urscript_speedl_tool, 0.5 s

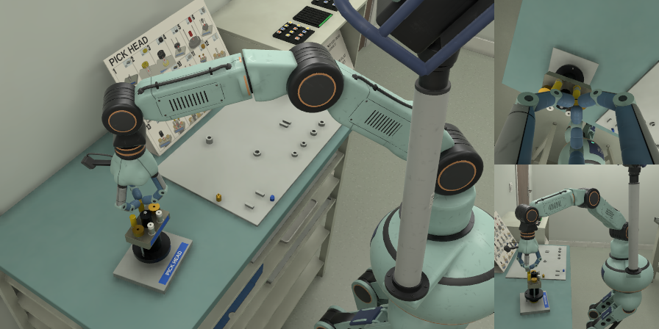R -220 863 756, 0 100 -2, 52 2 85, 7, tips 0 -12 132, 10 5 132, -10 6 133. Base. Camera 1041, 1 70 71, 100 -1 0

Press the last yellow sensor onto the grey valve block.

speedl(in_tool([-0.001, 0.002, 0.026, 0.00, 0.00, 0.00]), a=5)
rq_move(255)
set_thumb([0.000, 0.000, 0.000])
set_index([0.000, 0.000, 0.000])
set_middle([0.000, 0.000, 0.000])
set_base([0.000, 0.000, 0.000])
